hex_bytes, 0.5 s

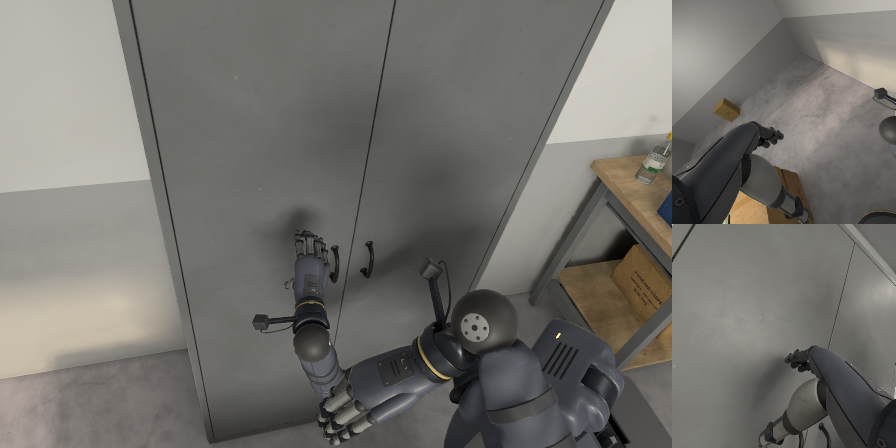R -10 880 731, -26 54 80, 17 -79 59, 96, tips 15 -12 123, 21 106 124, 4 106 125, -12 106 122, -28 104 102. L 106 665 307, 0 100 0, 97 0 25, 96, tips 15 12 123, 21 -106 124, 4 -106 125, -13 -107 122, -28 -104 102. Camera 2092, 7 72 69, 100 -9 0

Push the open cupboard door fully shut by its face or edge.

8027EF7F28007FF80100080080080080080080080080080080080080080E7FF802801801800800800801000800800800800800800800800800800800800800800800
